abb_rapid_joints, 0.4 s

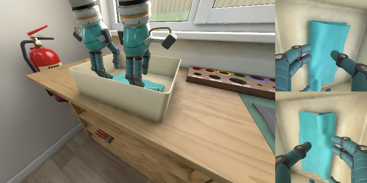R joints 101 11 -81 83 72 -82 -87, 441 139 80, 31 1 -95, -95 -2 -31, 38, tips 0 -28 145, 12 27 147, -12 27 146. L joints 97 80 -99 124 -107 59 70, 443 262 81, 30 0 -95, 95 -1 30, 38, tips 0 28 145, 12 -27 147, -12 -27 146. Torso joints 479. Base. Head 25 35. Camera 188 37 211, 74 35 -57, 42 -91 0
T_ROB_R: MoveAbsJ [100.6,11.3,-81.5,82.6,72.4,-81.7,-87.1], vmax, fine, tool0;
T_ROB_R: g_MoveTo 38.3;
T_ROB_R: Set_thumb [0.0,-28.2,145.2];
T_ROB_R: Set_index [11.5,27.2,146.6];
T_ROB_R: Set_middle [-11.5,27.2,146.5];
T_ROB_L: MoveAbsJ [96.6,79.7,-98.5,123.8,-106.7,59.4,70.0], vmax, fine, tool0;
T_ROB_L: g_MoveTo 38.0;
T_ROB_L: Set_thumb [0.0,28.2,145.4];
T_ROB_L: Set_index [11.5,-26.9,146.7];
T_ROB_L: Set_middle [-11.5,-26.8,146.3];
Set_torso [479.4];
Set_base [0.0,0.0,0.0];
Set_head [25.0,35.0];

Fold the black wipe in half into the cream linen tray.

T_ROB_R: MoveAbsJ [103.5,12.3,-75.5,77.8,81.3,-86.6,-93.9], vmax, fine, tool0;
T_ROB_R: Set_thumb [0.0,-28.0,145.2];
T_ROB_R: Set_index [11.5,27.5,146.6];
T_ROB_R: Set_middle [-11.5,27.4,147.0];
T_ROB_L: MoveAbsJ [102.0,80.3,-94.9,119.0,-90.8,67.0,60.0], vmax, fine, tool0;
T_ROB_L: g_MoveTo 37.9;
T_ROB_L: Set_index [11.5,-26.6,146.7];
T_ROB_L: Set_middle [-11.5,-26.7,146.4];
Set_base [0.0,-0.2,0.0];
Set_head [24.8,35.0];
